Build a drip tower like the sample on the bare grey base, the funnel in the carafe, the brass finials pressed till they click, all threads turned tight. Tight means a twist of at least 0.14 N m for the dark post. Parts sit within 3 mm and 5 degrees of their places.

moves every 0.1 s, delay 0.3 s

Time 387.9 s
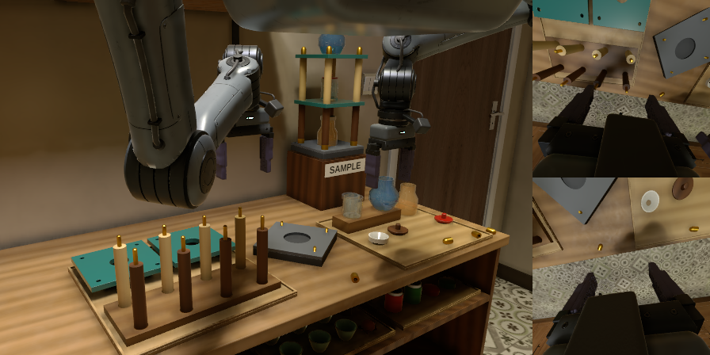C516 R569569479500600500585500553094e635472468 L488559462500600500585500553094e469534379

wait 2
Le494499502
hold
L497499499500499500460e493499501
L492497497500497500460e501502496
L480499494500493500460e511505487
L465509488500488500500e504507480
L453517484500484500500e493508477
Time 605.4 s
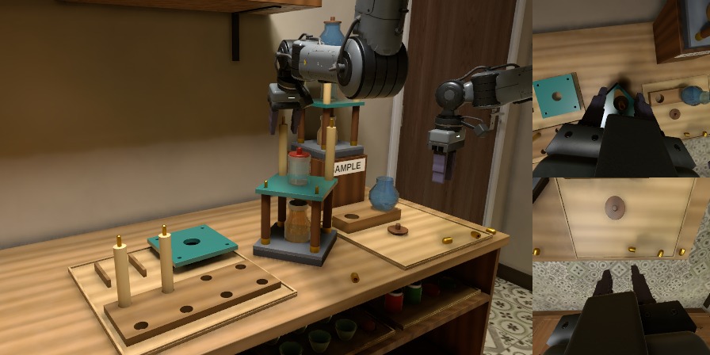C516 R614577513500600500574500567035e675498450 L512548536490591541597500524050e541505426

L487476483499493499500
L474493466498487499500
L467511455498484499500
L465521452498482499500
L465525451497481499500
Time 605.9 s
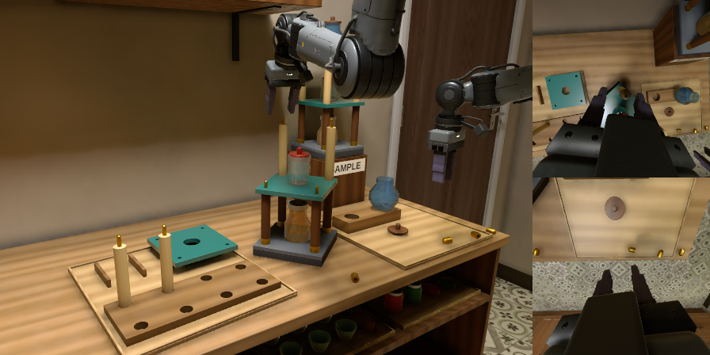C516 R614577513500600500574500567035e675498450 L504536526486591538593499537050e539505423

L464525451497480499500
L464525451497479498500
L465525451497479498500
L465525451498479498500
L465525451498479498500
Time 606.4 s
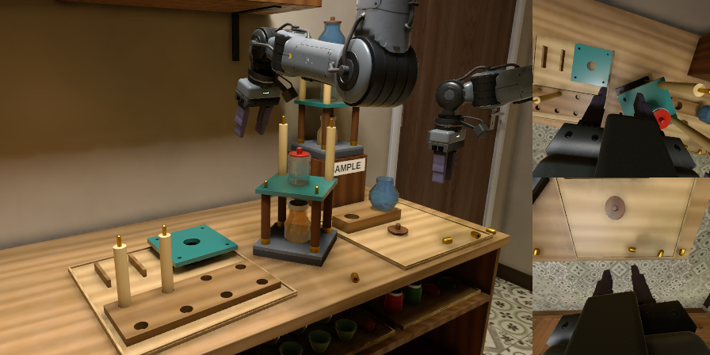C516 R614577513500600500574500567035e675498450 L484550499477594526573499569050e539506407

L466525451498479498500
L465524451498479498500
L466525452498480498500
L466524453498481498500
L467523453499483498500
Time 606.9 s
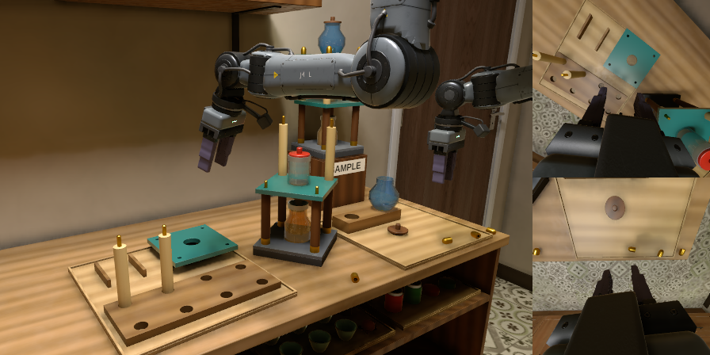C516 R614577512500600500574500567035e675498450 L466562474473595514543499590050e544506403

L470523457499486498500
L479520469499490499500
L487516482500494500500
L494509492
hold
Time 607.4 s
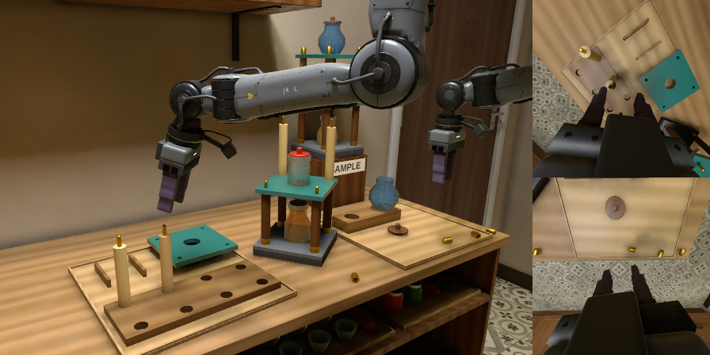C516 R614577512500600500574500567035e675498450 L449575451474597504515500599050e543506408

hold
hold
L500509499
L500519499
L501527500
L501529500
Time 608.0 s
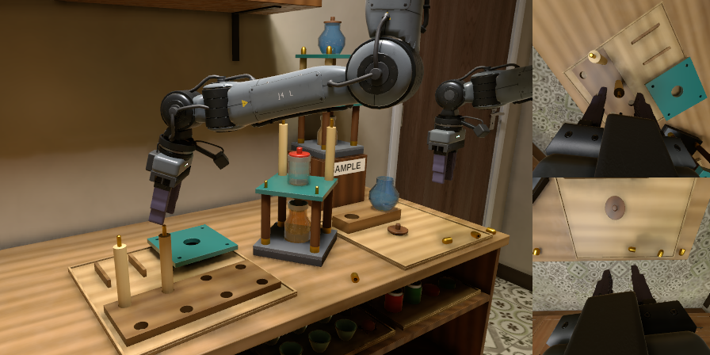C516 R614577513500600500574500567035e675498450 L448579449474596504513500599050e542506409

L500524499
L500515499
L500507500
hold
hold
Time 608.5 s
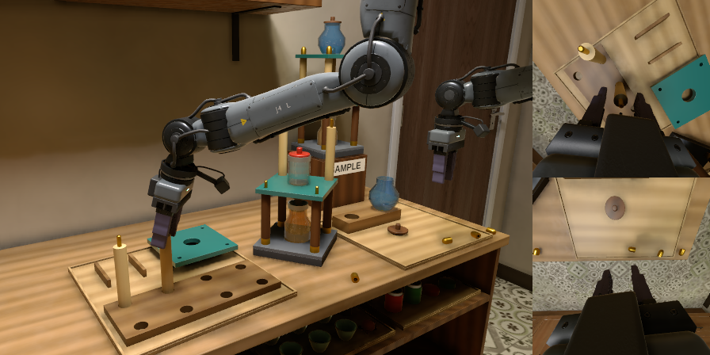C516 R614577513500600500574500567035e675498450 L448591449474597504513500599050e539506412

L500500500500500499460
L500500500500500499460
L500500500500500500460
hold
hold
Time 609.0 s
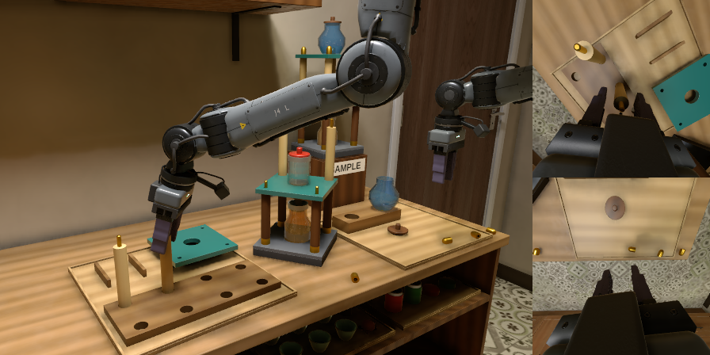C516 R614577513500600500574500567035e675498450 L448593449475597504513500599050e539506413

L500500500500500500465
hold
hold
hold
hold
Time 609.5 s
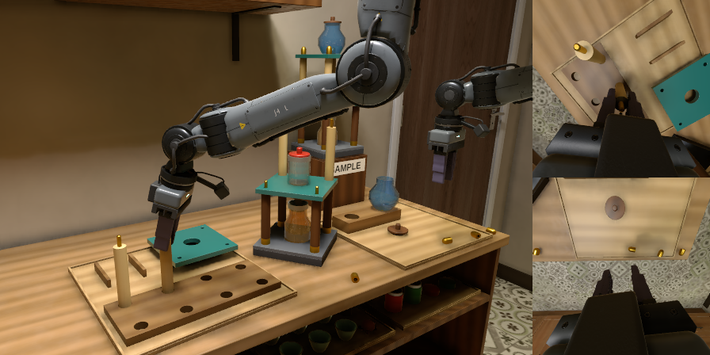C516 R614577513500600500574500567035e675498450 L448593449475597504513500599022e539506412

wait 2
L500494500
L500488500
L500480501
L503473503500501500500
L518468512500509500500
L536468522499518500500
L547471528500524500500
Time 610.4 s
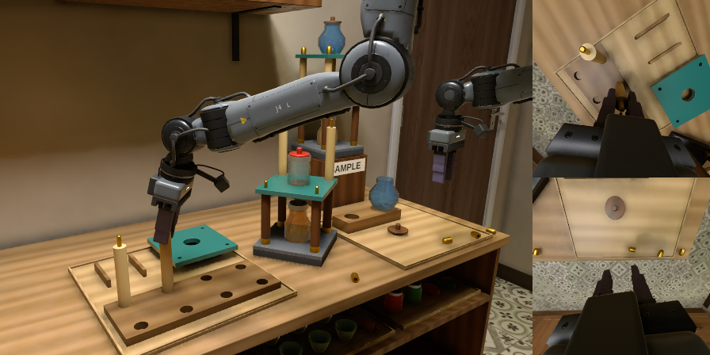C516 R614577513500600500574500567035e675498450 L448586449475597504513500599022e542506410

L550473531500527500500
L551474532500529500500
L551475532500531499500
L552475532500532499500
L552474533501532500500
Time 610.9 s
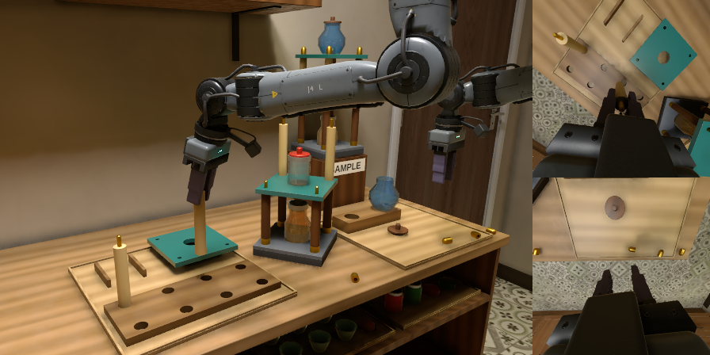C516 R614577513500600500574500567035e675498450 L470569462477597513551501586022e555505399

L552474532501532499500
L552474531500532499500
L552474532500530500500
L552475531500529500500
L551475530500527499500
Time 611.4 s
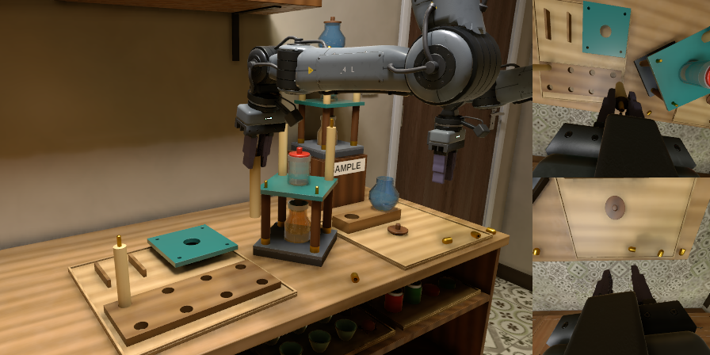C516 R614577512500600500574500567035e675498450 L499555479489597523591500542022e561503395

L548477529500523499500
L536486522500516500500
L522496513500509500500
L510501506500504499500
L504500502
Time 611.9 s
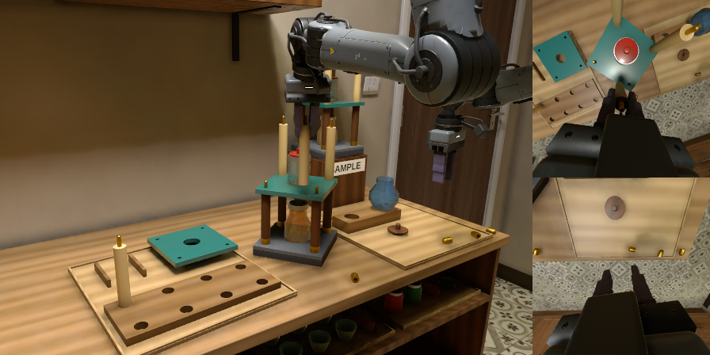C516 R614577513500600500574500567035e675498450 L527541495501597525600500495022e559504399

hold
hold
L499504495
L499507491500500501500
L499507491
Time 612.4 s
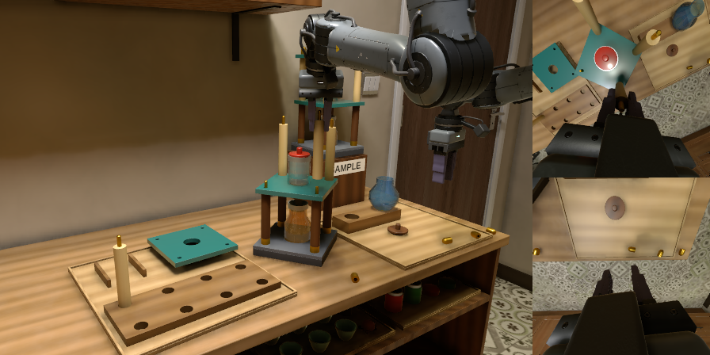C516 R614577513500600500574500567035e675498450 L531541497503597525599499490022e560504400

L499506496
L500506499
L501506500
L500508500
L500509500
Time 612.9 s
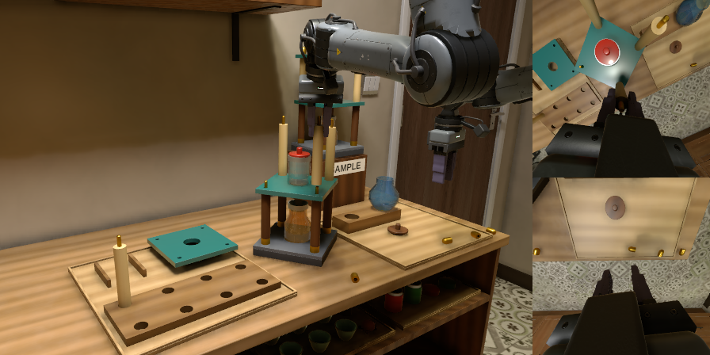C516 R614577513500600500574500567035e675498450 L530545494503597525599500490022e560504396

L500510500
L500509499
hold
L500502500
hold
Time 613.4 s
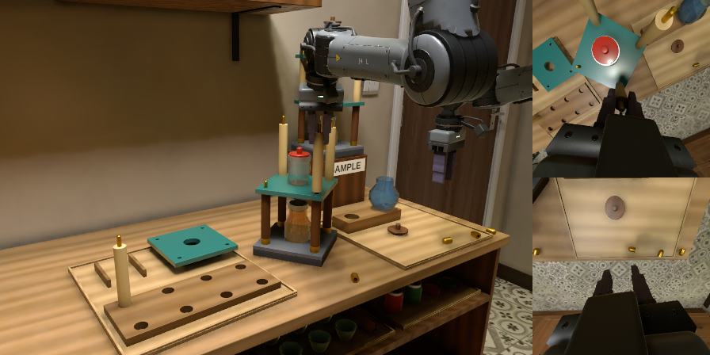C516 R614577512500600500574500567035e675498450 L531549494503597525599500490022e558504395

hold
L500502500500500500528
hold
hold
L500501500
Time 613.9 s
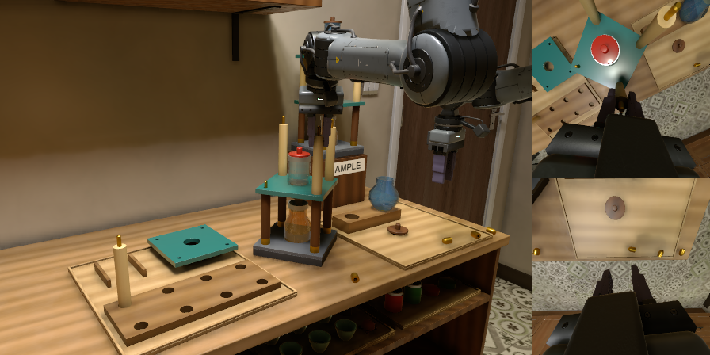C516 R614577513500600500574500567035e675498450 L531550494503597525599500490022e559504395

hold
hold
hold
hold
hold
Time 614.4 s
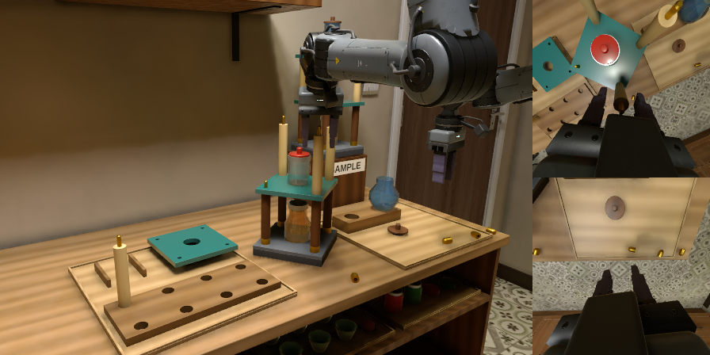C516 R614577513500600500574500567035e675498450 L531550494503597525599500490050e558504395

hold
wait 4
L500492500
L500483500
L500471500
L497464499500499500500
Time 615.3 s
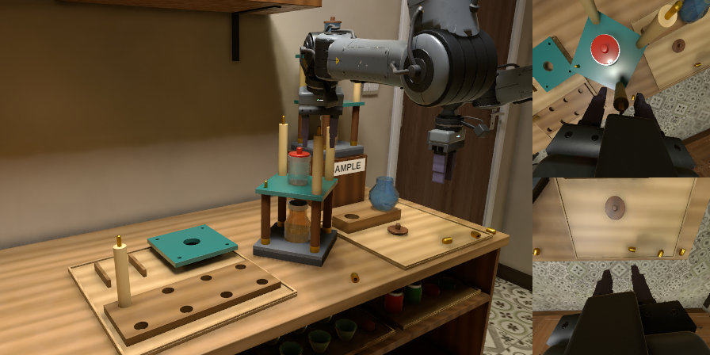C516 R614577513500600500574500567035e675498450 L531550493503597525599500490050e559504395

L482474491500491500500
L465490481500482500500
L455507474499477500500
L451518472500474500500
L449522471500472500500
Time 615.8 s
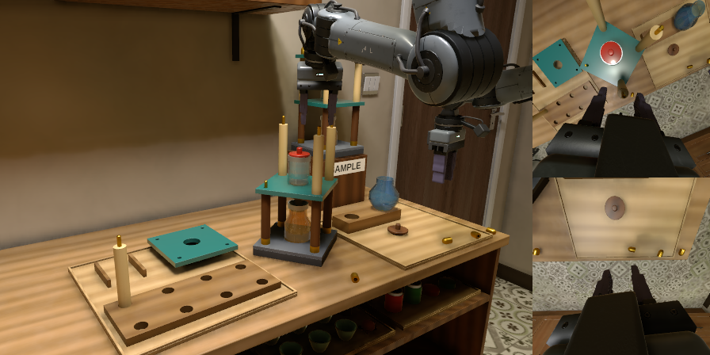C516 R614577513500600500574500567035e675498450 L525536491500597526600500499050e562503397

L449522471500471500500
L449522472500470501500
L449522471500469501500
L448522470500468501500
L449522471500468501500
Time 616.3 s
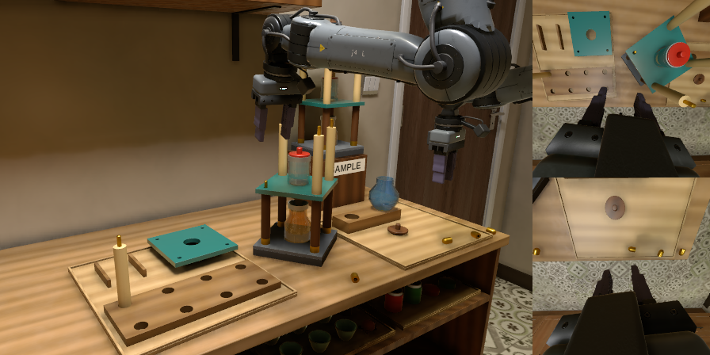C516 R614577513500600500574500567035e675498450 L498545475489597522587499549050e562503395

L449522470500468501500
L449522470500469501500
L449522470500469501500
L450521470499470500500
L450521470499471500500
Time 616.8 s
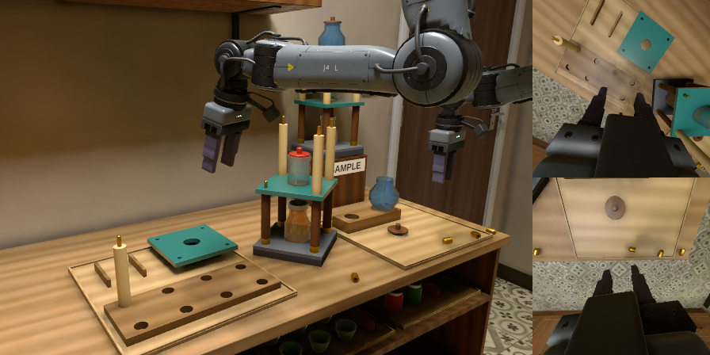C516 R614577513500600500574500567035e675498450 L469558459477597512543499590050e553505399

L450521471500473501500
L452521472500476501500
L457520474500479501500
L468517481500485501500
L482514489499492500500
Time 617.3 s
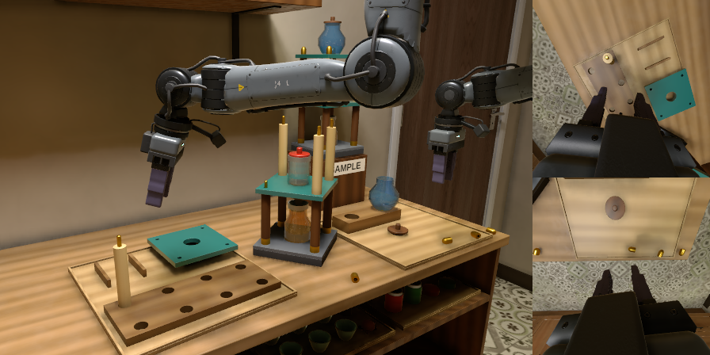C516 R614577513500600500574500567035e675498450 L442570443475597498490500600050e535506409

L493509496499497500500
hold
hold
hold
L500509500
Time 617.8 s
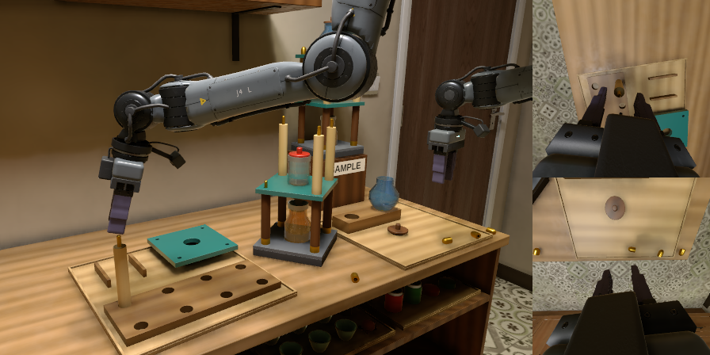C516 R614577513500600500574500567035e675498450 L430577435475597492471500596050e526505413

L500519499
L501527499
L501530500
L500524500
L500515500
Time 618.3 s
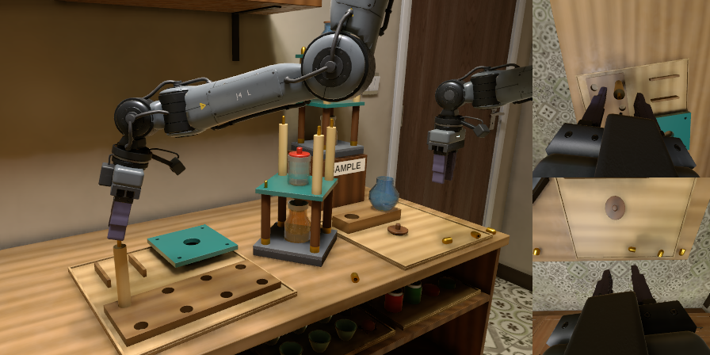C516 R614577513500600500574500567035e675498450 L430583435475597492471500596050e525504415

L500507500
hold
hold
L500500500501500500460
L500500500501500500460
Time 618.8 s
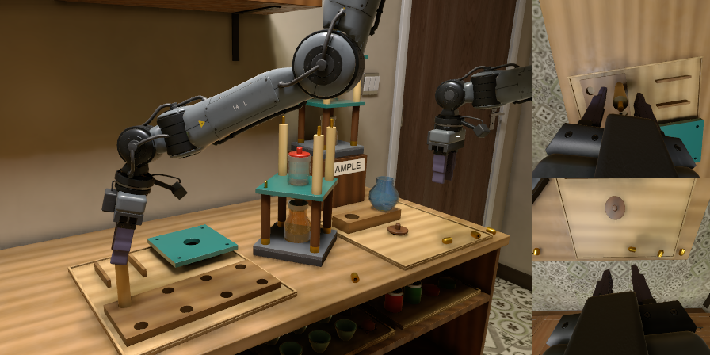C516 R614577513500600500574500567035e675498450 L430593435475597492471500596050e523504417

L500500500500500500460
L500500500500500500460
L500500500500500500469
hold
hold
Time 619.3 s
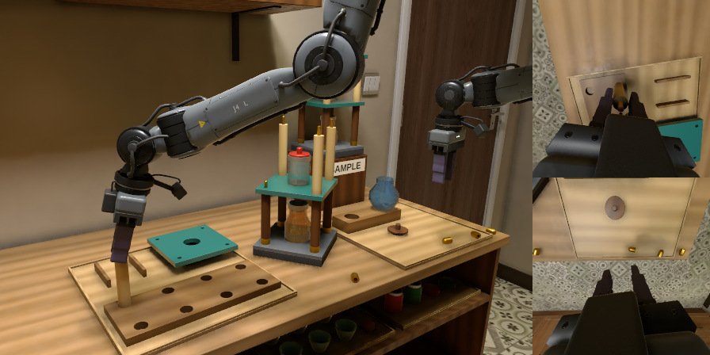C516 R614577513500600500574500567035e675498450 L430593435475597493471499596023e523504417

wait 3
L500495500
L500488500
L500480500
L502473502500501500500
L513470515500508500500
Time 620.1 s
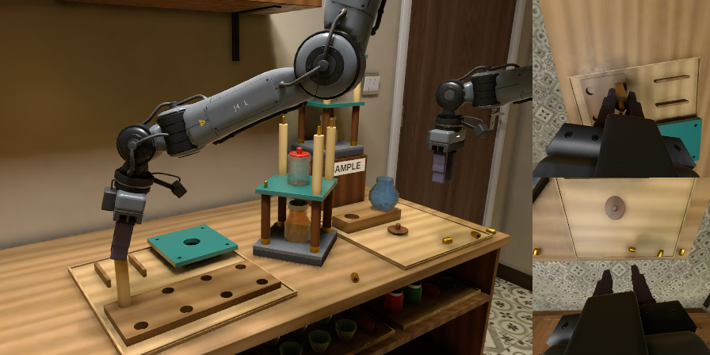C516 R614577513500600500574500567035e675498450 L430590435475597493471499596022e524504416

L526470529500515500500
L534474538499519500500
L536476541500522500500
L537477542500524499500
L538478542500524499500
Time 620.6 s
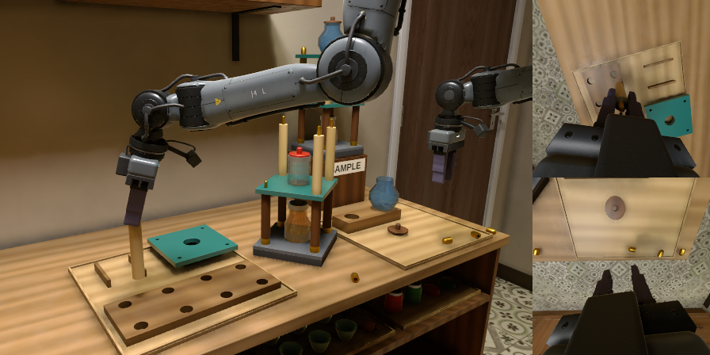C516 R614577513500600500574500567035e675498450 L440574446474596497490500599022e534506410

L537477542500525500500
L537477542500526500500
L537478542500526500500
L537477542501526499500
L538477541501526499500
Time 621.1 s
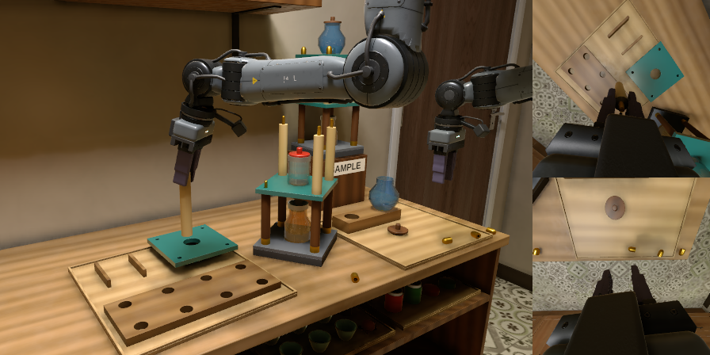C516 R614577513500600500574500567035e675498450 L461561469476597509536500593022e542506404

L539477542500526500500
L538477541500524500500
L537477541500522500500
L536478540500520499500
L533480536500518499500
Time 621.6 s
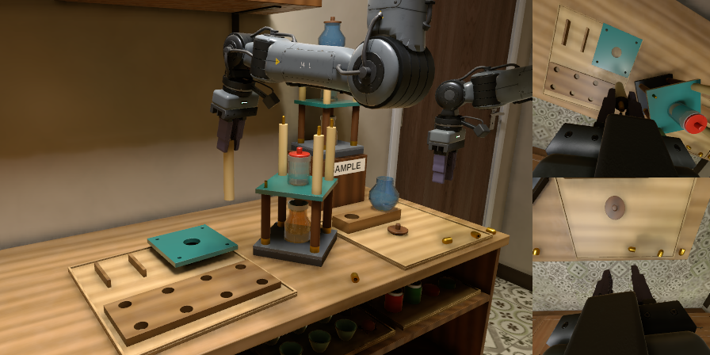C516 R614577512500600500574500567035e675498450 L482548492483597520576500565022e542506407

L525489527501512500500
L515498516501506500500
L506501507
L502500503500501500500
hold
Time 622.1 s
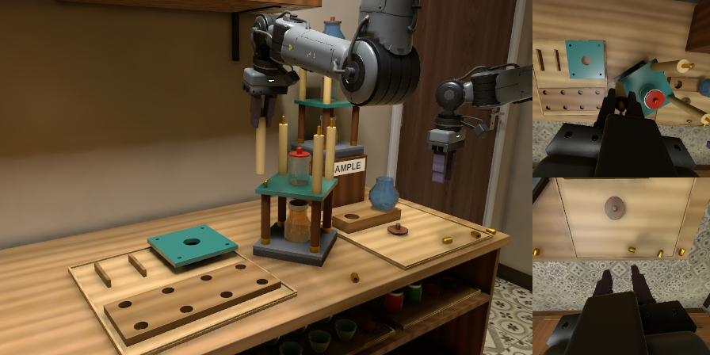C516 R614577513500600500574500567035e675498450 L498541508489597524591500542022e541506414

hold
hold
hold
L502503494500500499500
L505507489
L505507491
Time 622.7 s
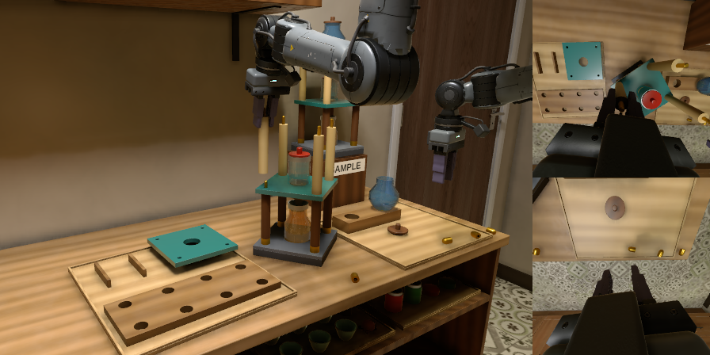C516 R614577513500600500574500567035e675498450 L498541509490597524591500541022e541506415

L501506496
L499506499
L500507500
L501508500
L500509500
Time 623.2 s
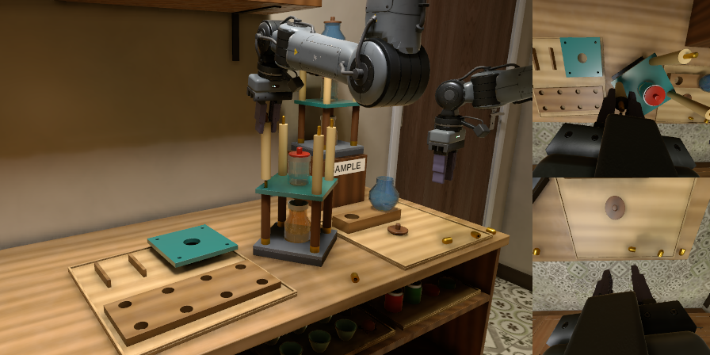C516 R614577513500600500574500567035e675498450 L500545505490597524591499541022e544506412

L500509499
L500509499
hold
L500501500
hold
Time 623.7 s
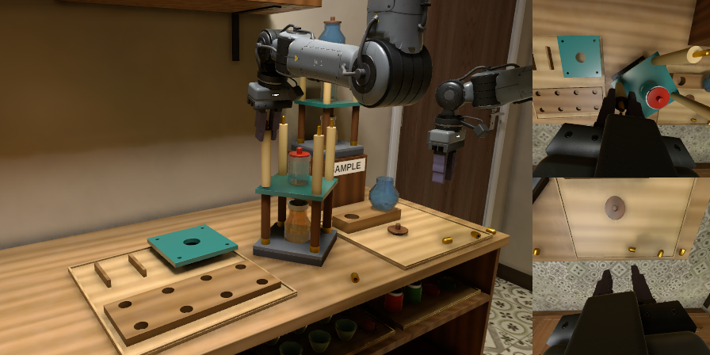C516 R614577513500600500574500567035e675498450 L500549505490597524591499541022e544506411

L500501500
L500501500500500500528
hold
hold
hold
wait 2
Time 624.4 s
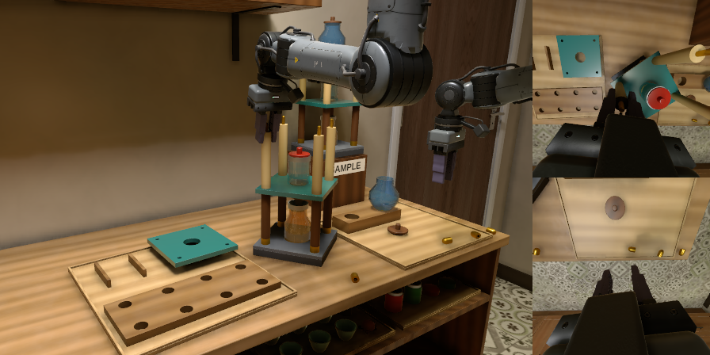C516 R614577513500600500574500567035e675498450 L500549505490597524591499541023e544506411

hold
hold
L500492500
L500483500500500500535
L500471501
L499468498499501500500
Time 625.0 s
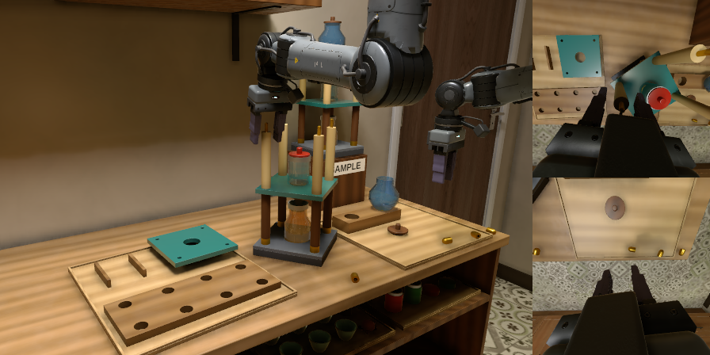C516 R614577513500600500574500567035e675498450 L500549505490597524591499541050e544506411

L496493485497508499500
L492524471495517498500
L492543463492522498500
L490549462491524499500
L489551462491525499500
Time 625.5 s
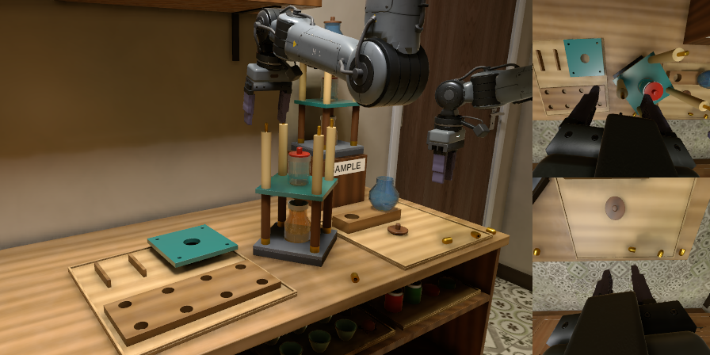C516 R614577513500600500574500567035e675498450 L498541501493597522595499533085e549506412

L489550463492525500500
L489548464492524501500
L489545466493520502500
L492536475495513502500
L496525486498507501500
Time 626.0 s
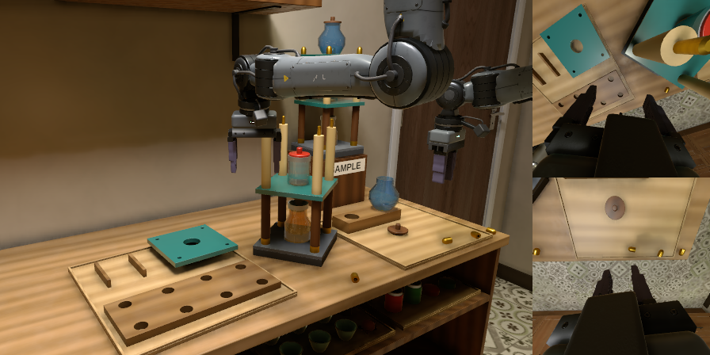C516 R614577513500600500574500567035e675498450 L493568480502600507599499486085e549506407

L498512495499503500500
L500503499500501500500
hold
L500500500
B501501500
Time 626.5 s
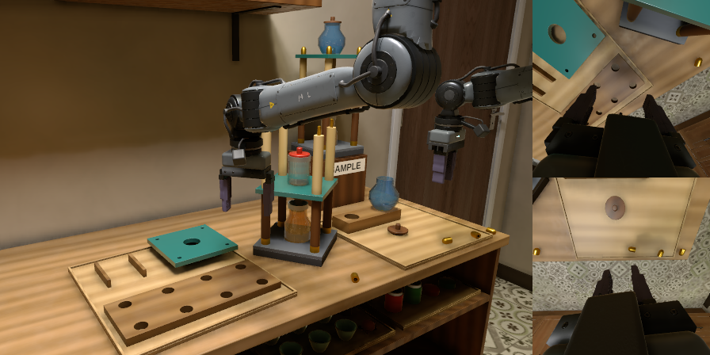C516 R614577513500600500574500567035e675498450 L490583471501600500595499468085e544506403

B508501500
B520502500
B534504499
B546505499
B554506499
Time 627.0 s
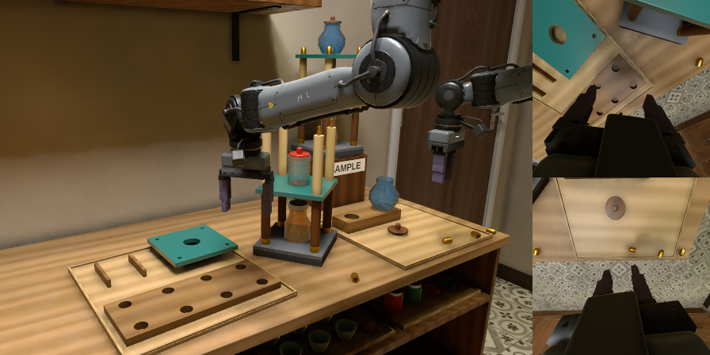C516 R613577514500600500574500567035e672498453 L488583472500600500595500468085e542506406

B558506499
B558507499
B554506499
B546505499
B535504499
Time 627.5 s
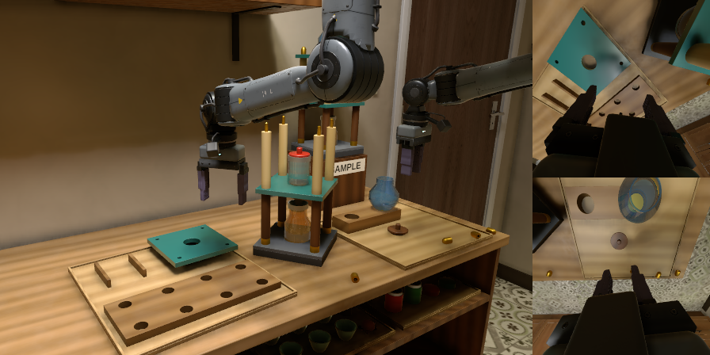C516 R595577536500600500575500567035e654498476 L471583495500600500595500468085e523506429

B522503500
B509501500
hold
hold
hold
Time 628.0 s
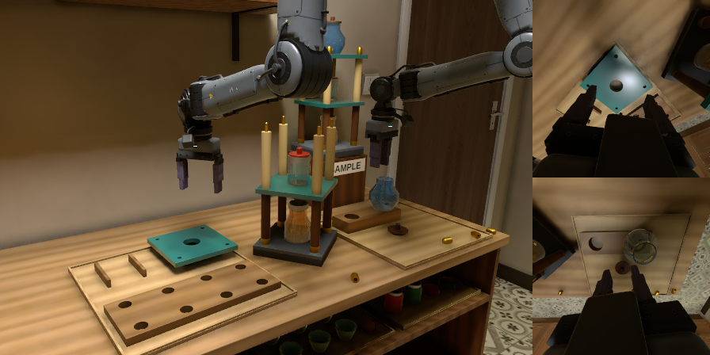C516 R583577553500600500575500566035e643498489 L458583511500600500595500468085e513506443

hold
hold
hold
L498498500500492500500
L496498500500482500500
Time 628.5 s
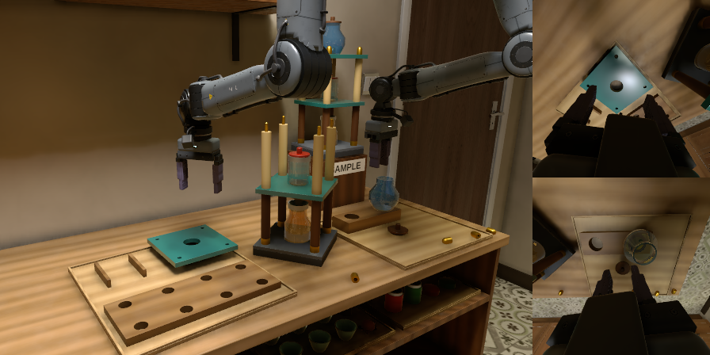C516 R583577552500600500575500566035e644498489 L459583511500600500595500468085e513506442

L494505501500470500500
L493513501500459500500
L492516501500453500500
L492516500500451500500
L492515500500450500500
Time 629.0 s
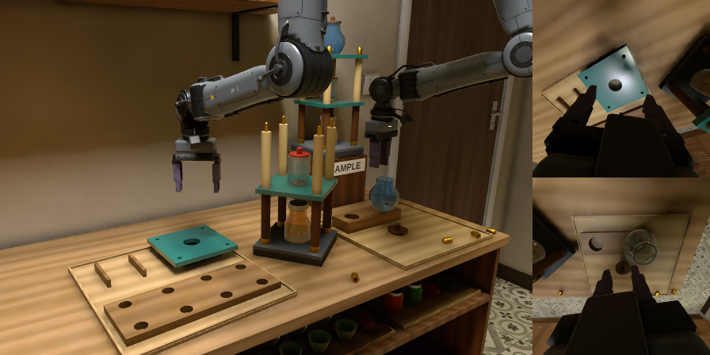C516 R583577552500600500575500566035e644498489 L456586511500600501598500520085e514506446

L492515500499450500500
L492515501499450500500
L492515501500450500500
L492515500500450500500
L491515500499450500500
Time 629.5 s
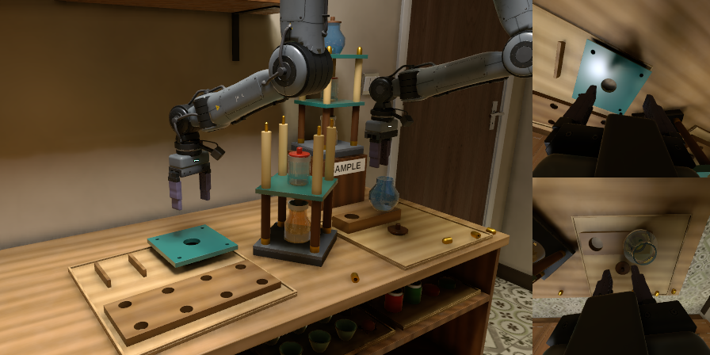C516 R583577552500600500575500566035e644498489 L452594511501600500547499588085e515506457

L491516501499453500500
L492516501499457501500
L495515500500468501500
L496513500500481500500
L498508500500491500500
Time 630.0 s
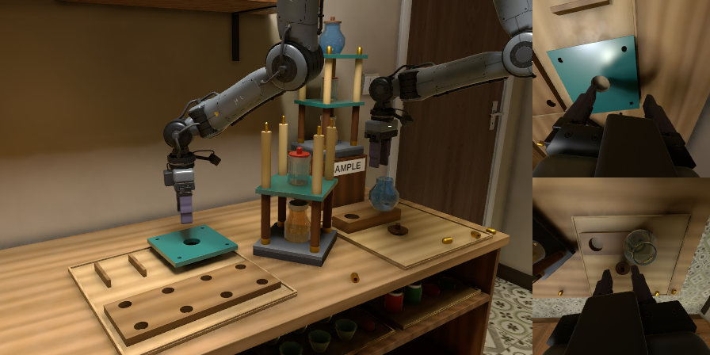C516 R583577552500600500575500566035e644498489 L447603512500600500457500590085e513502475

hold
hold
hold
L500506500
L500514499
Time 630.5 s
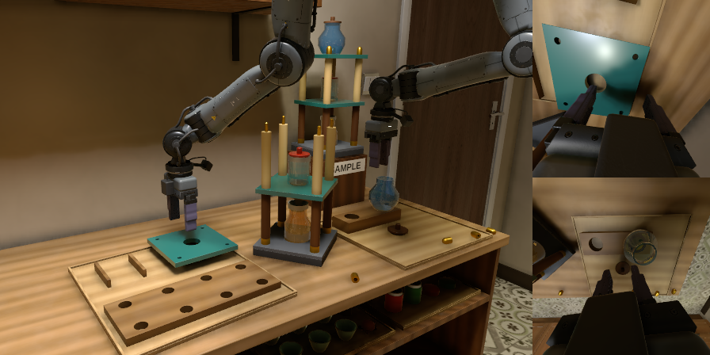C516 R583577552500600500575500566035e644498489 L446607512500600500441500581085e511501479

L500519498
L499520499500501500500
L499516500
L500510500
L501505500
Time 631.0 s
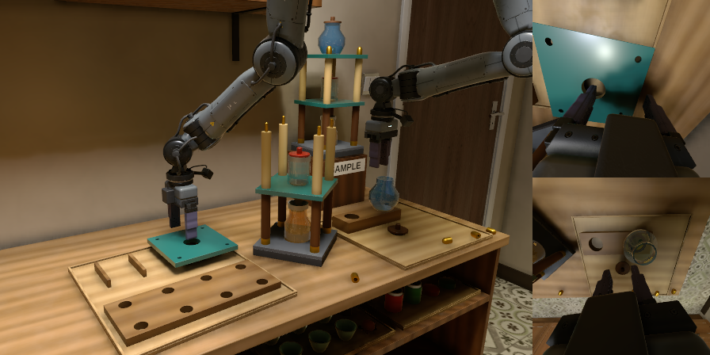C516 R583577552500600500575500566035e644498489 L446614511500600500442500582085e505501480

hold
hold
L499500500500500500460
L500500500500500500460
L500499500500500500460
